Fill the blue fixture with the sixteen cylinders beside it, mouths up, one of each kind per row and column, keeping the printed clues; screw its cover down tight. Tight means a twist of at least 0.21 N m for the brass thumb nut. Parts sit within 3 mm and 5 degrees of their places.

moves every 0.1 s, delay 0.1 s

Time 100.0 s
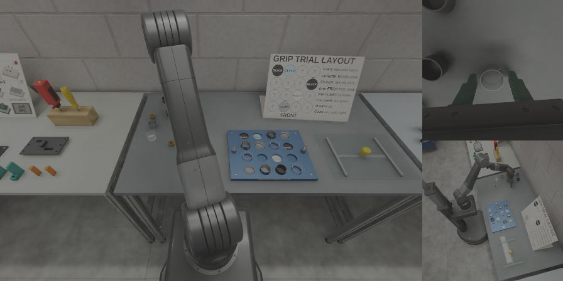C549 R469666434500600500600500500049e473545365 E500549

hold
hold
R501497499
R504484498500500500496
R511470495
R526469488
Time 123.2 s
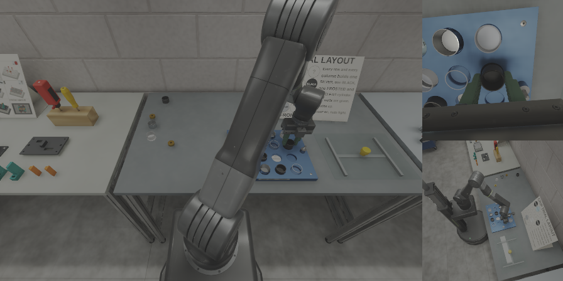C549 R582661384500600500600500500038e535532344 E500549

R499505499
R499505499
R499504499
R499501499
hold
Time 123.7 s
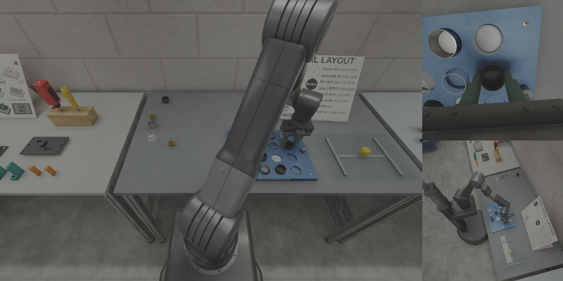C549 R582663384500600500600500500038e536534345 E500549

hold
R499500499499500500514
hold
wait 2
R498490500501500499500
R496475501
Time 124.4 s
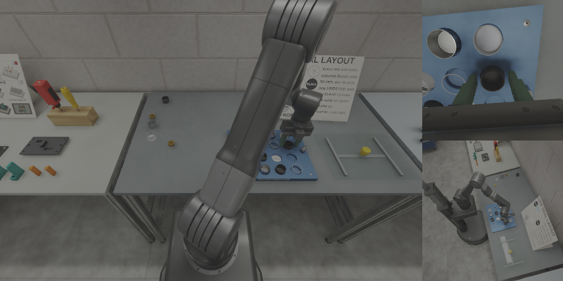C549 R582662384500600500600500500052e535533345 E500549

R487466506501500500500
R473467514
R461475521501500500500
R455486525
R453494526501500500500
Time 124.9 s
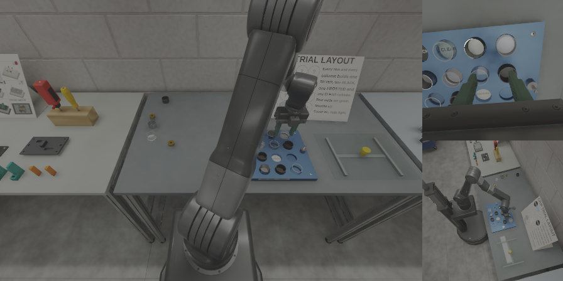C549 R569649391501600502600499500052e523526341 E500549

R452497527
R452498527502500501500
R452499527
R452500526
R452500526502500500500
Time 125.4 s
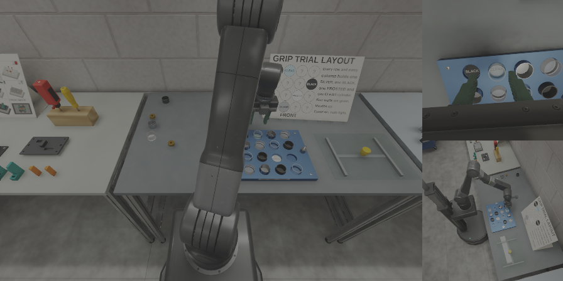C549 R544648406500600503600500499052e510526345 E500549

R452499526
R452499526
R453500527501500501500
R453499527
R452499526502500501500
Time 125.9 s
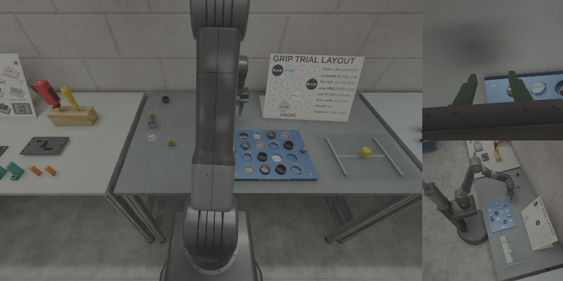C549 R518648421500600505600500499052e498529351 E500549

R452499526
R453499526502500500500
R453500527
R453499527
R453499526501500501500
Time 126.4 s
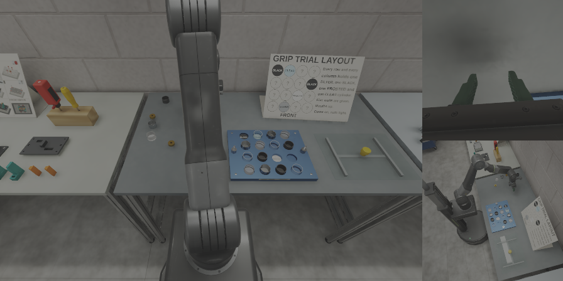C549 R492648436501600507600500499052e486535358 E500549

R453499526502500501500
R453499526
R453499526
R453500527502500500500
R453500527
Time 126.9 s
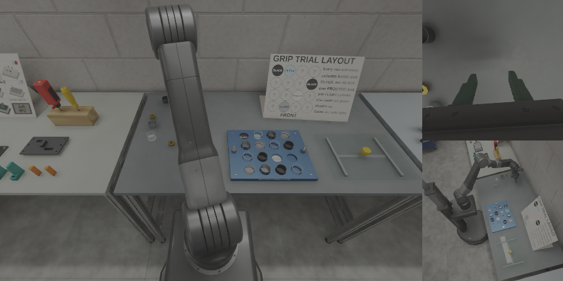C549 R464648453500600509600500499052e473546365 E500549

R453500526
R454502526501499501500
R454505526502499501500
R461511522
R474519514502500500500
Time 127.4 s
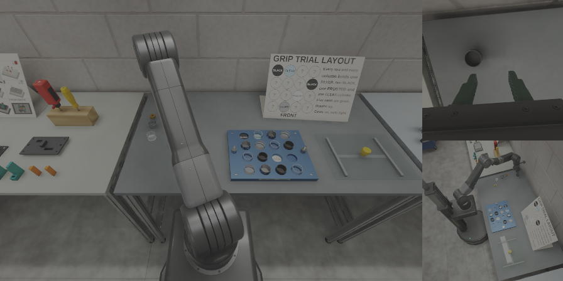C549 R441650466500599511600500500052e460564374 E500549

R488518507
R496508502
R500500500
hold
hold
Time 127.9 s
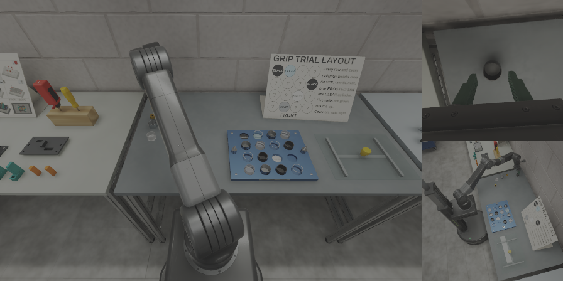C549 R436656469500599512600500500052e457569376 E500549

R501509500
R500519500
R500523500
R500519500
R501511499
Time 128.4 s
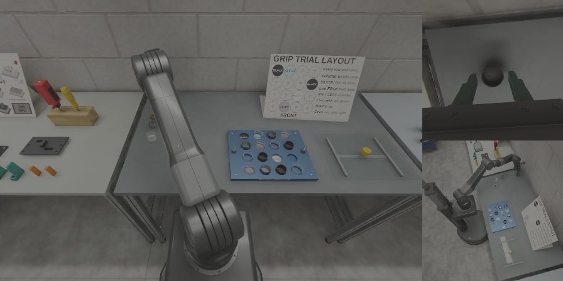C549 R436665469500599512600500500052e456574378 E500549

hold
R501498499
hold
R501499499500500501482
hold
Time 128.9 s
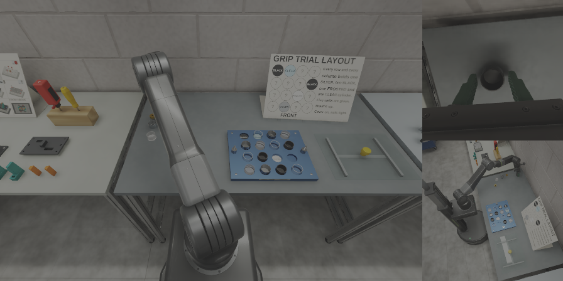C549 R436666469499599512600501500051e456574378 E500549

R501499499500500500500
hold
R501496499
R504484497
R509471493
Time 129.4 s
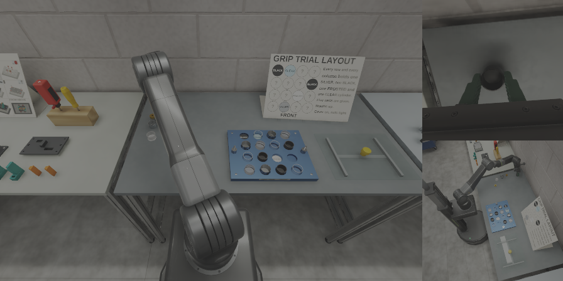C549 R437661468500599512600500500038e457572377 E500549

R522469484
R535475476
R543485471
R545493469
R545497468
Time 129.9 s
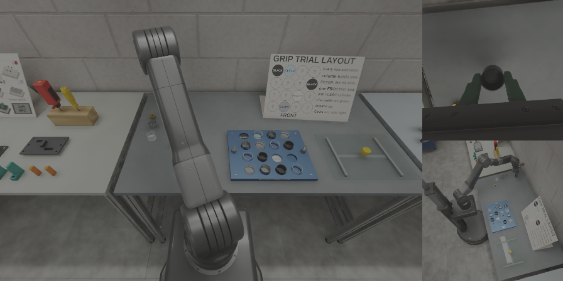C549 R454653457499599513600501500038e467551368 E500549

R545498468
R545499468
R545499469
R545499469
R545499468
